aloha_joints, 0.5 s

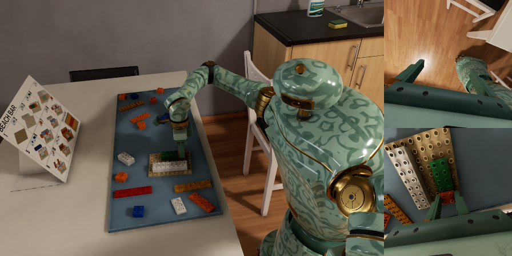R joints 124 68 -97 124 -120 110 32, 487 -297 40, -1 0 -100, -20 -98 0, 30. L joints 53 141 -23 126 163 -94 35, 351 433 194, 0 0 -100, 0 -100 0, 110. Torso joints 97. Base. Camera 657 638 792, -19 -81 -56, -97 26 -5
[0.921, 2.466, -0.404, 2.193, 2.849, -1.643, 0.611, 1.00, 2.165, 1.180, -1.699, 2.159, -2.092, 1.918, 0.555, 0.28, 0.097, 0.000, 0.000, 0.000]

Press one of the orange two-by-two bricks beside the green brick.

[0.917, 2.466, -0.401, 2.192, 2.849, -1.643, 0.612, 1.00, 2.150, 1.186, -1.703, 2.156, -2.099, 1.902, 0.554, 0.00, 0.097, 0.000, 0.000, 0.000]
